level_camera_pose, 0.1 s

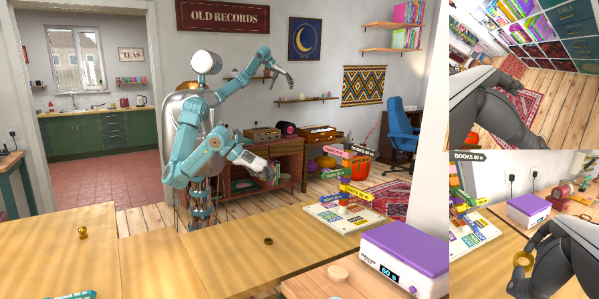R 128 349 872, 37 84 39, 73 0 -68, 15, tips 17 26 107, 17 66 108, 6 45 63. L 328 64 1590, 0 100 0, -99 0 11, 96, tips 15 12 123, 21 -106 124, 4 -106 125. Base. Camera 559, -1 26 97, 100 3 0
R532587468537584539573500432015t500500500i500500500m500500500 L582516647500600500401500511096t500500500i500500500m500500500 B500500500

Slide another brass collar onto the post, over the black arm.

R545579471537584540574500432000t500507497i501491497
